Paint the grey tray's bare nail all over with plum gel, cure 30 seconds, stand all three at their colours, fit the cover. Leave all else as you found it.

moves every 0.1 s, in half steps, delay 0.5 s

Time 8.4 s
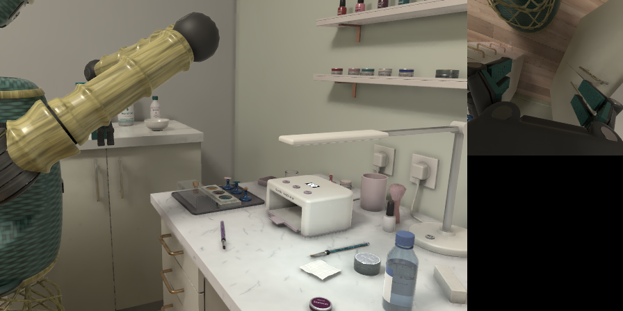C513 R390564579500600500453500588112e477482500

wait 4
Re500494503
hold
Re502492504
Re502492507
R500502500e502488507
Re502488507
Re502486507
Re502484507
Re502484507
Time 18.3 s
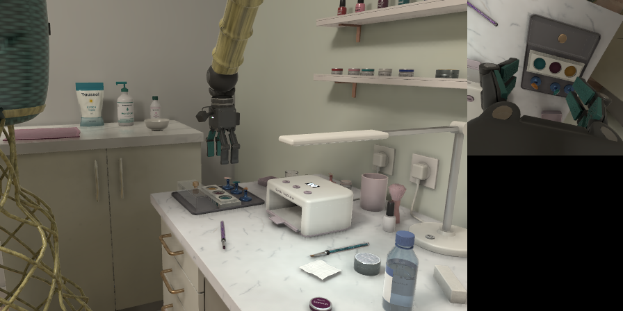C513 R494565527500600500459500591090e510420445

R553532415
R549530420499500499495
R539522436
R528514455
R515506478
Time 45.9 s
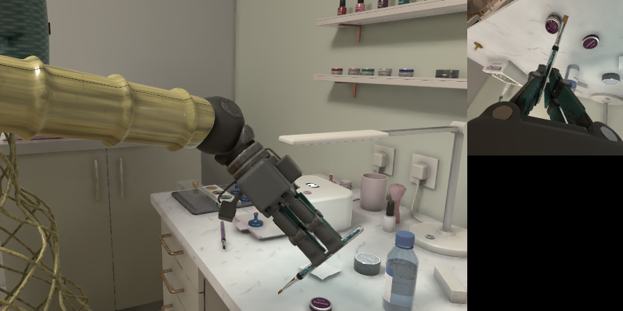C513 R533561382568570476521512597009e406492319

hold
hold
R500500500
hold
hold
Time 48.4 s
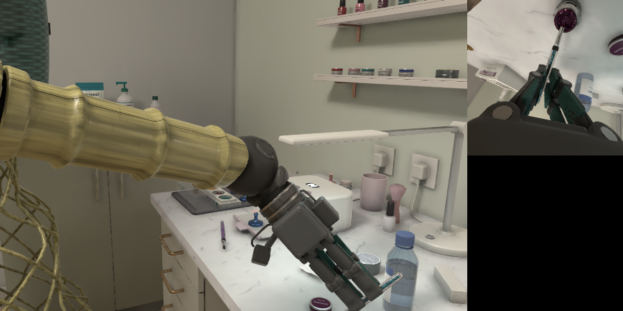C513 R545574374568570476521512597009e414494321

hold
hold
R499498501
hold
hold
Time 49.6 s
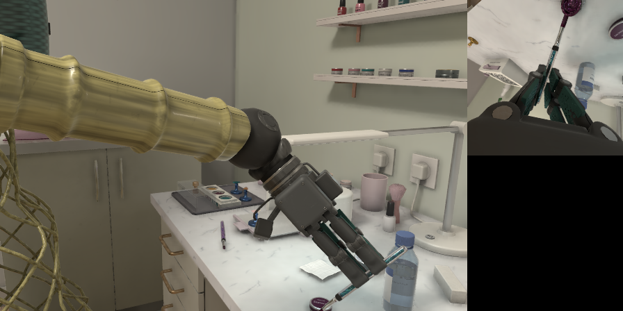C513 R545564374567571477521512597009e414489319

R519422539521536525500
R517422537521536525500
R519420539522536526500
R518422543522536526500
R512426549521538525500
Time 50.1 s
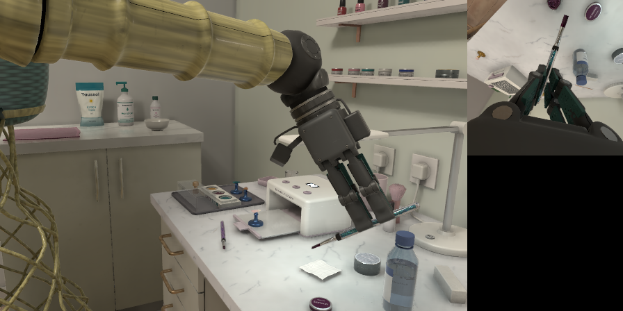C513 R548545378546586479536503593009e425479320

R504430564521544522500
R494438575519548518500
R480450593515552513500
R468464606512554511500
R458482611506552505500
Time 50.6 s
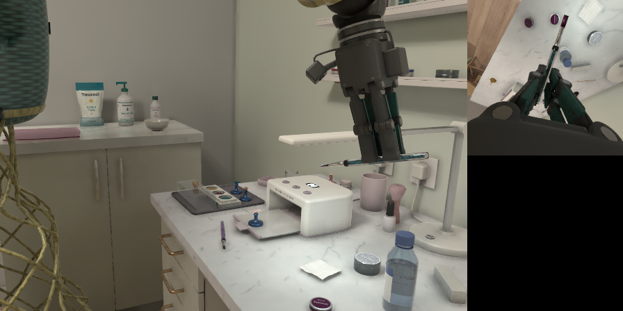C513 R553525387519597487564498576009e445461325

R451494613503550503500
R449500613500548500500
R450502611501546499500
R451504610501548499500
R450506606501548501500
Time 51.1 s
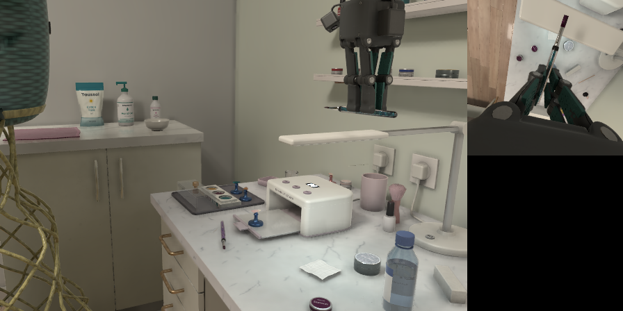C513 R551512407501600499591500541009e458441333

R448516599500550503500
R446532592497552506500
R444552576498554511500
R443570559496554516500
R444586535495550517500
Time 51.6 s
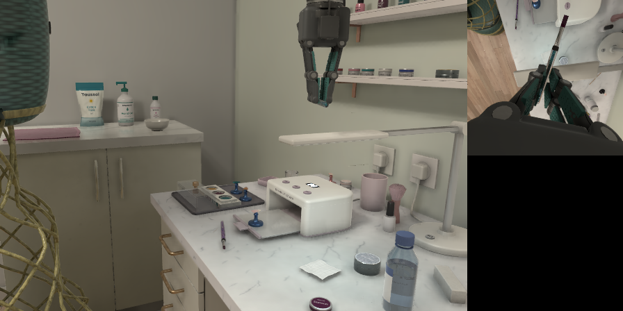C513 R538511436500600499600500497009e469426344

R444596522494548522500
R443596524494546522500e539524543
R440594527492546520500e539536543
R440594527492544520500e537538545
R443594524492540520500e536542544
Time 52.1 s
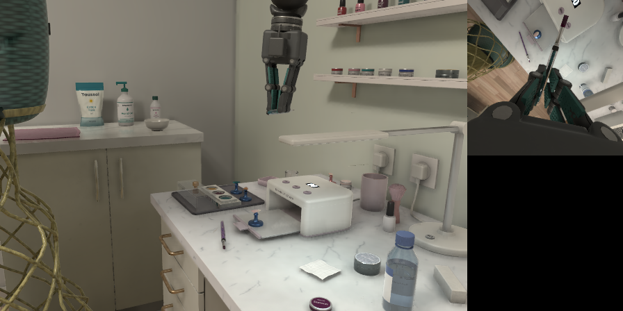C513 R523520460492600497587505451009e482416361

R455596516495532517500e532542540
R471594508498524511500e527546536
R485578505500514506500
R494556503500506500500
R496530502
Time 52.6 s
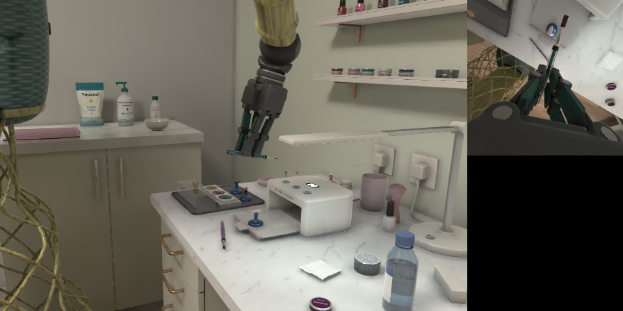C513 R507546467471596497556514419009e493422375

hold
R499500499500500500500
hold
hold
hold
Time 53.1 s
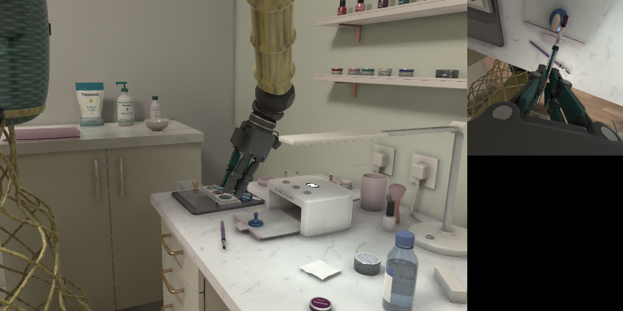C513 R500568469462592501538516409009e500432384

hold
R498506509500502500500
R494514516
R492518517500504500500
R495516514
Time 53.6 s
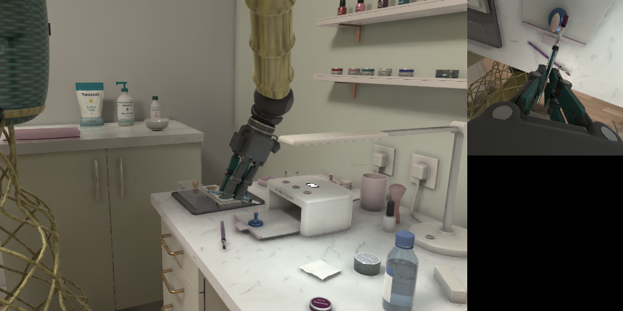C513 R500569469462593501538516409009e500433385

R496512507
R496508502
R497504500
R496502499
R496500499
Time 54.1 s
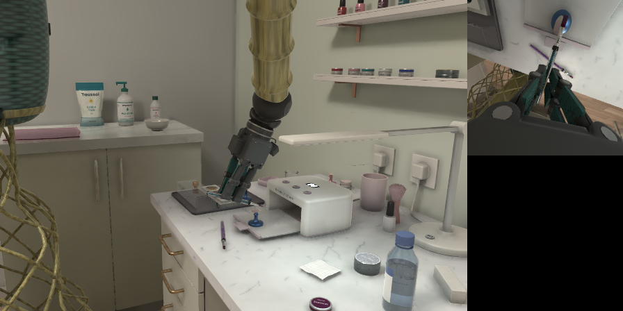C513 R499572472462592501537516408009e502434387

R493498499
R494498497
R494498497
R494500497
R494500497
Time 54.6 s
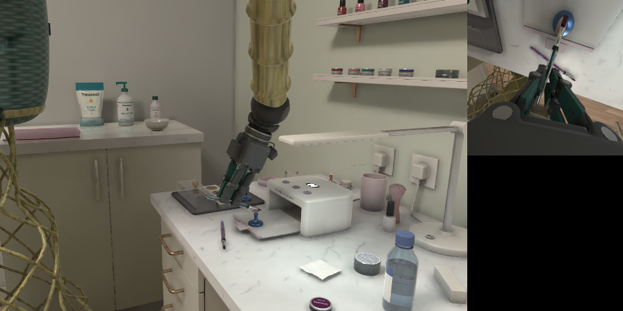C513 R499574472462593502536516408009e503435389

R493498496
R494498497
R496500499
hold
hold
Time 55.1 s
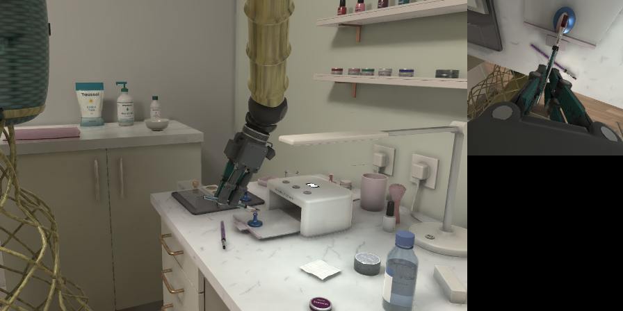C513 R497574472462593502536516408009e502435388

hold
hold
hold
hold
hold
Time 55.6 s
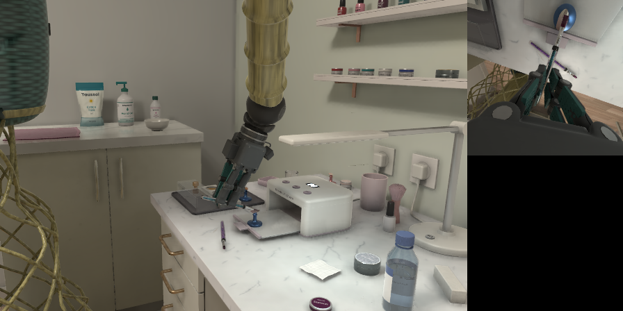C513 R496574471462593502536516408009e502435387

R496500499
R494500497
R494500497
R494500497
R494500497
R494500497
R494500497
R493500499
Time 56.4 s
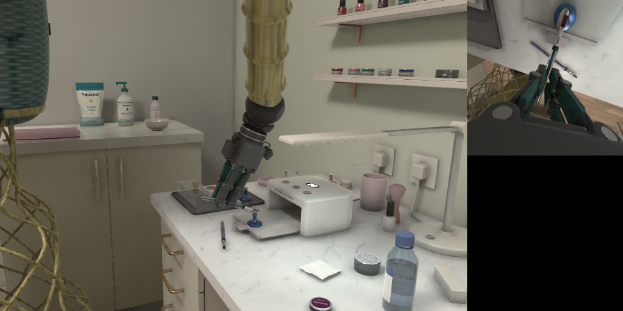C513 R496574471462593502536516408009e502435387

R493500499
R491500498
hold
R493500499
R493500499
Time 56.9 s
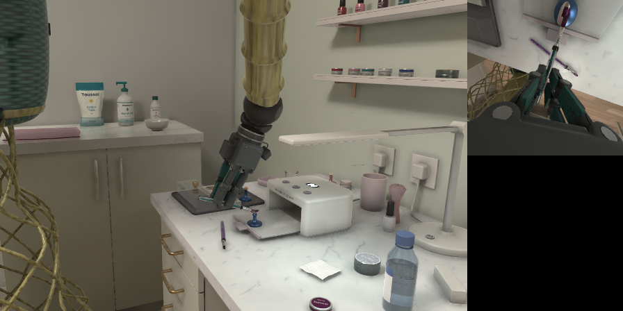C513 R495574470462593502536516408009e501434386

R493500499
R494500497
R496500499
R499496501
R504492504
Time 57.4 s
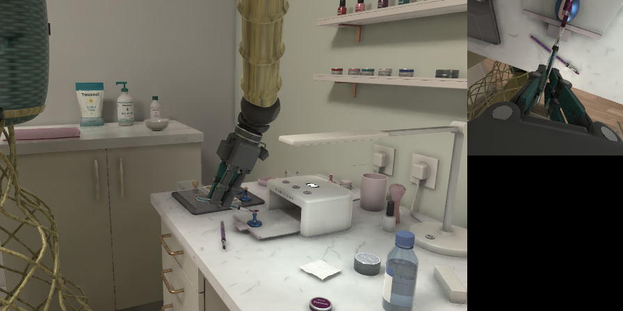C513 R493574469462593502536516408009e501434385

R513492512
R522496517
R525500520
R522504517
R510504509
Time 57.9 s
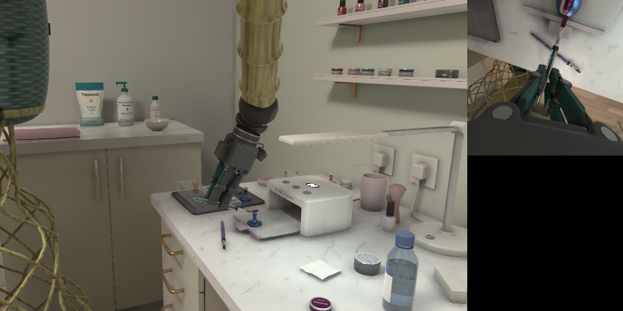C513 R492574469462592502536516408009e501434385

R500504503
R497502500
R496502499
R496500499
R493498499
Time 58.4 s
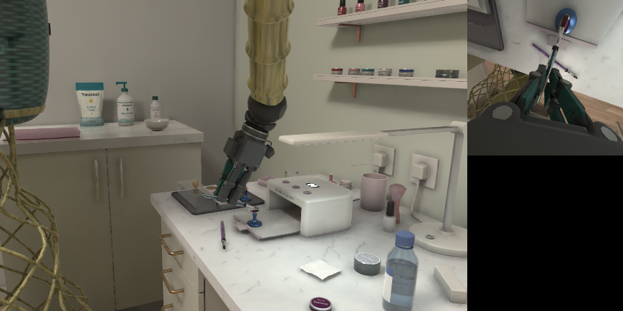C513 R497573473462592501536516408009e503434389

R493498499
R493500499
R493500499
R491500498
R491500498
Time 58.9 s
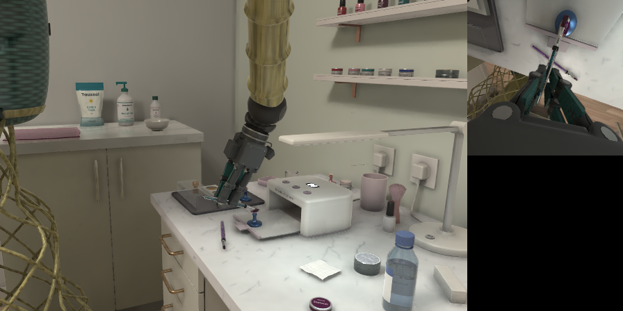C513 R497574473462593502536516408009e503435389

R493500499
R493500499
R493500499
R493500499
R494500497
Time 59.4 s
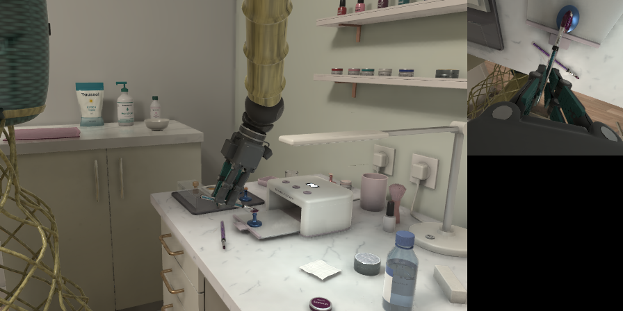C513 R495574472462593502536516408009e502434388

R493500496
R491500498
R491500498
R493500499
R493500499
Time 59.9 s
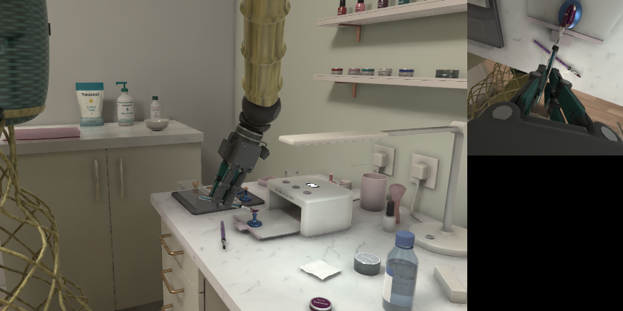C513 R494574472462593502536516408009e502434388

R493500499
R494500497
R496500499
R499494499
R504490498
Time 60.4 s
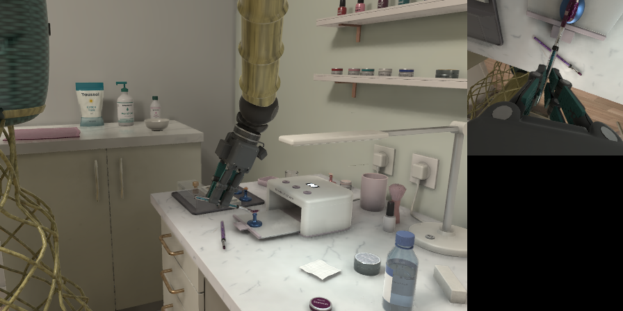C513 R492574471462593502536516408009e502434387

R518488498
R531488499
R535490497
R531492496
R518494498
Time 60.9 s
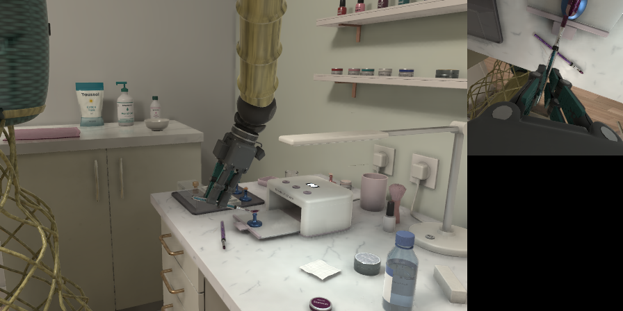C513 R491573470462593502536516408009e501434386

hold
hold
R500500500
hold
hold
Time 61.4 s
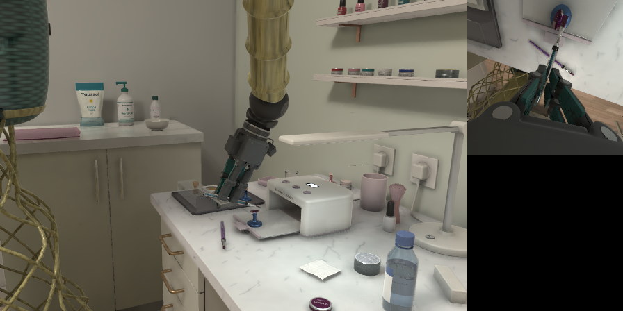C513 R498571469462592502536516408009e501433385

hold
R496508510
R494516519
R495516514
R496510507
R494504500
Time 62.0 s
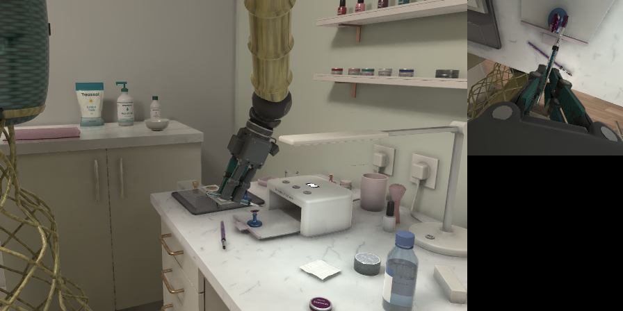C513 R499571469462592502536516408009e501433385

R496502499
R496500499
R494500497
R493498496
R493498496
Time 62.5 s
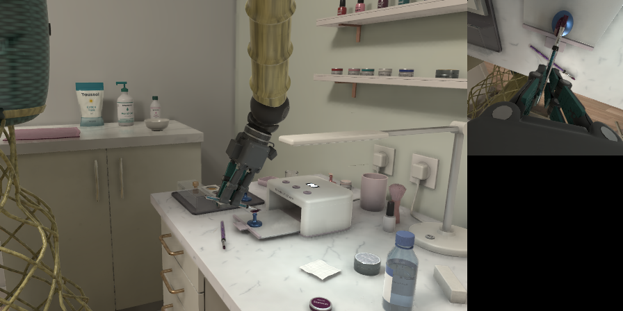C513 R498574472462592501536516408009e502435388

R494500497
R494500497
R491500498
R491500498
R491498498
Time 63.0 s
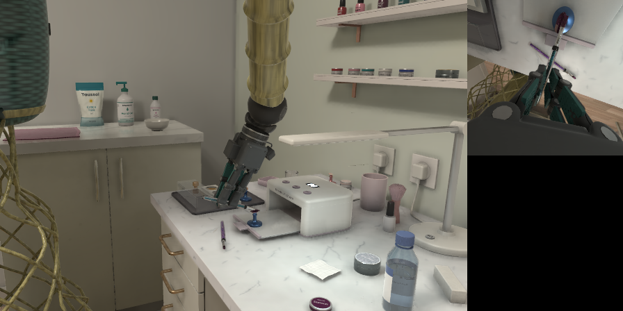C513 R497574471462593502536516408009e502434388

R494500497
R494500497
R493500499
R493500499
R493500499
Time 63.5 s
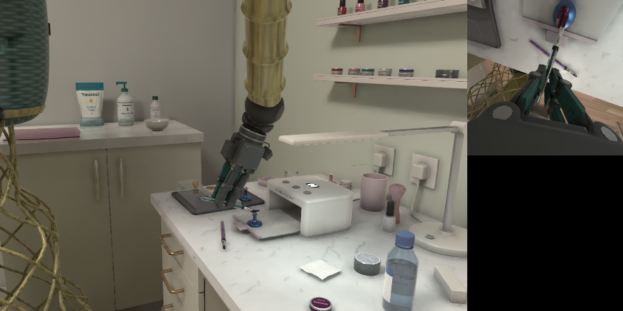C513 R495574470462593502536516408009e501434387

R493500499
R493500499
R493500499
R491502498
R491502498
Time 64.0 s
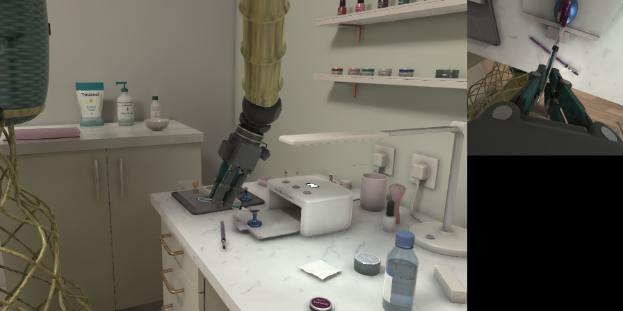C513 R494574469462593502536516408009e501434386

hold
R499496501
R503492506
R510494512
R518498519
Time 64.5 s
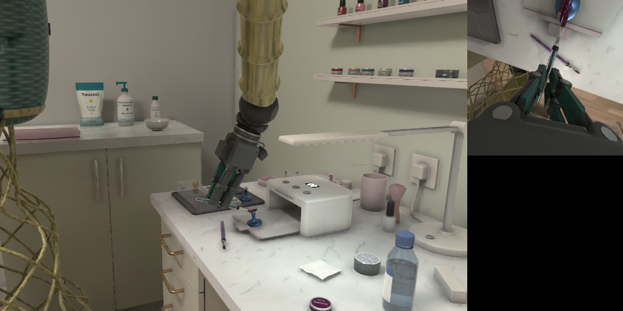C513 R492574469463593502536516408009e501434385

R512502516
R502504507
R497504500
R494502497
R494502497
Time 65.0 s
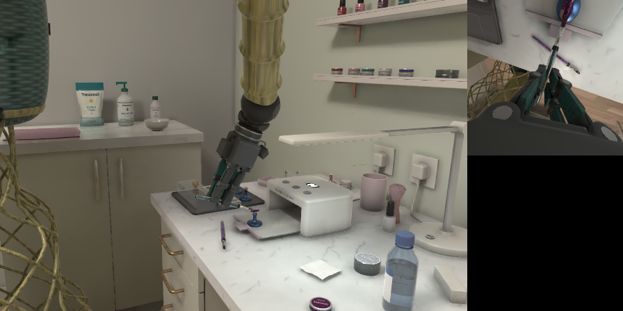C513 R494573470462592502536516408009e501434386

R494500497
R493500499
R493500499
R493500499
R493500499
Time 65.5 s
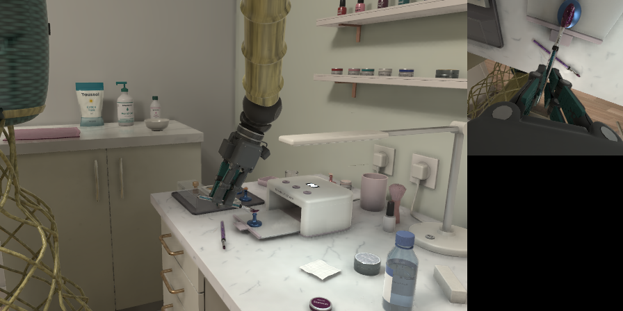C513 R494574472462593502536516408009e502434388

R491500498
R491502498
R493502499
R493500499
R499496499
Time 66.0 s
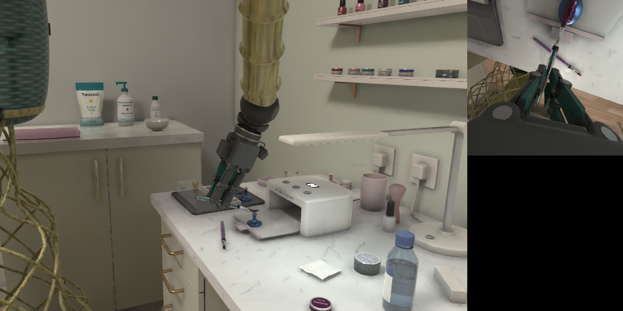C513 R493574471463593502536516408009e502434387

R506490497
R520488496
R531488496
R534490496
R531492496
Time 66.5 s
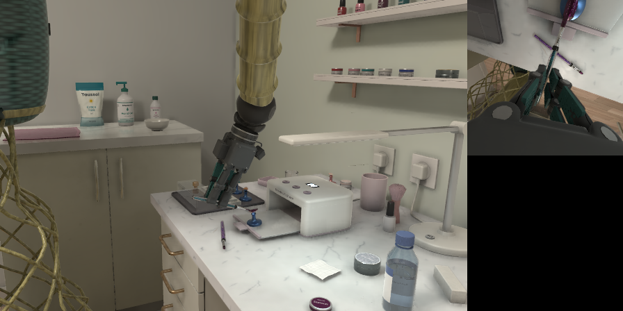C513 R491574470463593502536517408009e501434387

R518494498
hold
hold
hold
R500500500
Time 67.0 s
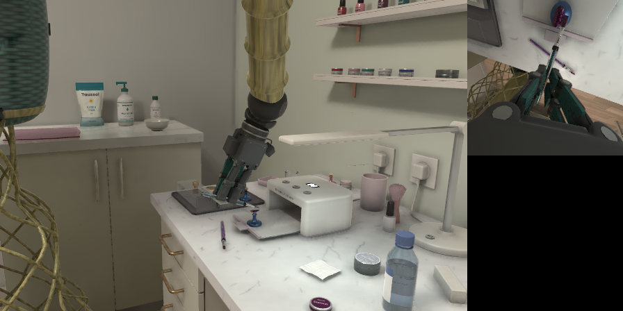C513 R498571469462592502536516408009e501433385

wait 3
R486504503
R475508507
R475510507
R482510505
R489508501
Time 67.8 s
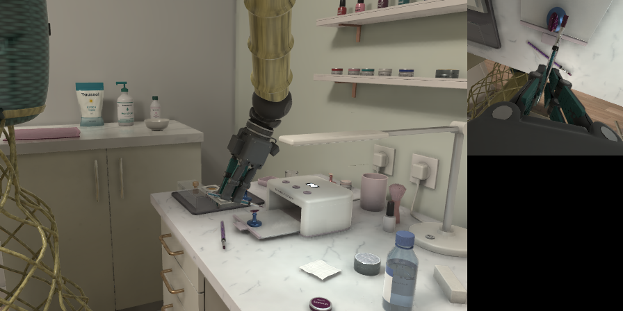C513 R499571469462592502536516408009e500433385

R494506500
R497504500
R496500499
R493500499
R493500499
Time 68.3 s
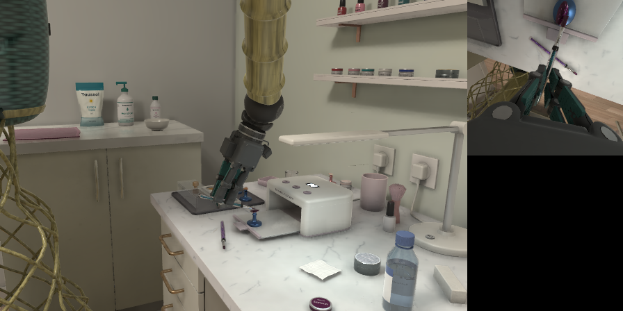C513 R495573470462592501536516408009e501434386

R494500497
R494500497
R493500499
R493500499
R496496499
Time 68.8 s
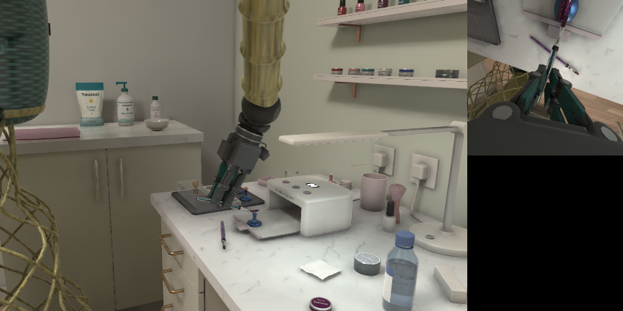C513 R493574469462593502536516408009e501434386

R503490500
R517488502
R529488504
R530490506
R529490504
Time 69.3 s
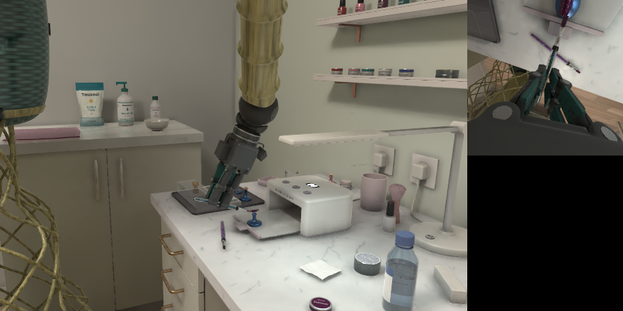C513 R492574469462593502536516408009e501434385

R516494504
R504498501
hold
hold
hold
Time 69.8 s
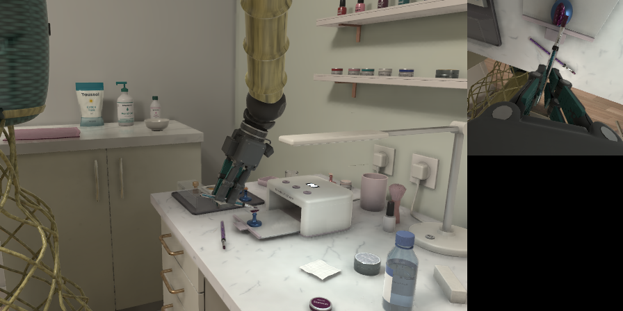C513 R497571469462592502536516408009e501433385

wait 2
R499478504
R499458504
R502448504500492500500
R507450501503482500500
R524466497504466498500
R536484493504450498500
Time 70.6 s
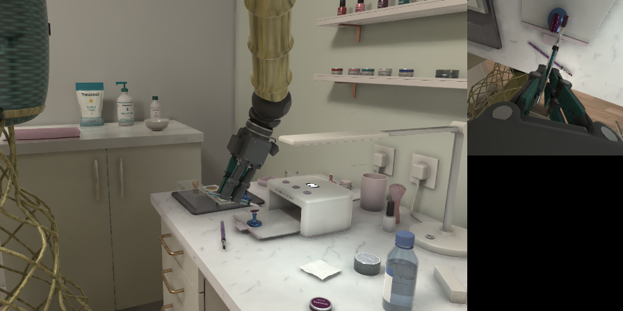C513 R499571469462592502536516408009e501433385

R542498490506442497500
R543502488506440497500
R545504487506438497500
R543502488507438495500
R543504488508438497500
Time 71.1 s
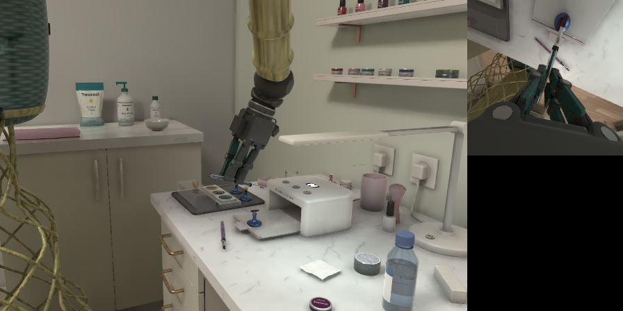C513 R501559470463593498548518414009e499427383

R543504488508438497500
R546504488507438495500
R546502488507438495500e501504501
R543502488506438497500
R543502488506440497500
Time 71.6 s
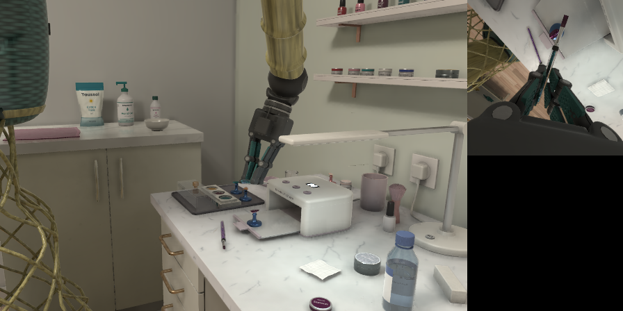C513 R513560466470594485587520454009e501427388

R545504489507438498500
R543504491506438500500
R542504492504436504500
R544502494503436506500
R545502495503436506500
